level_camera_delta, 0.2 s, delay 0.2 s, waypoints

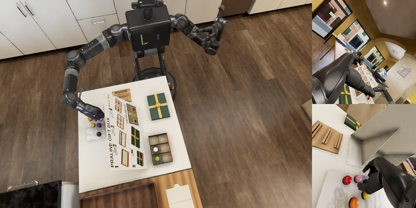R -409 1037 416, 3 99 -10, 97 -5 -22, 23, tips 15 21 124, 15 73 126, 6 44 74, -10 41 65, -21 39 59. L 208 708 749, -95 -5 -30, -31 25 92, 96, tips 15 12 123, 21 -106 124, 4 -106 125, -13 -107 122, -28 -104 102. Base. Camera 1940, -3 90 43, 100 4 0

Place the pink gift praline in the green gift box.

R500513498500501500501t500500500i500500500m500500499r500500500l500501499 L500500500500500501500 B500500500
